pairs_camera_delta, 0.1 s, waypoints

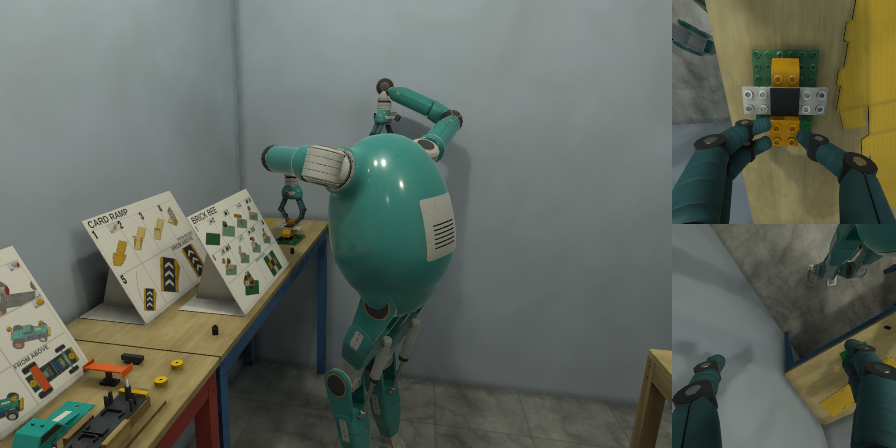R 193 -326 1984, -2 97 25, -65 17 -74, 126, tips 0 -75 146, 12 74 147, -12 74 147. L -180 -20 1973, -1 97 26, -96 -8 28, 26, tips 0 22 145, 12 -21 146, -12 -20 146. Base. Camera 568, 2 -97 -26

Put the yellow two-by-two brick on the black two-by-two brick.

R: position x=+0 y=+0 z=+0 rotation rx=+0.6 ry=+0.1 rz=-0.4 | L: position x=+0 y=+3 z=+1 rotation rx=+0.0 ry=-0.1 rz=-0.4 grip=-14 thumb thumb_x=+0 thumb_y=-17 thumb_z=-6 index index_x=+0 index_y=+13 index_z=-4 middle middle_x=+0 middle_y=+15 middle_z=-5 | base forward=+0 left=+0 turn_left=+0.0
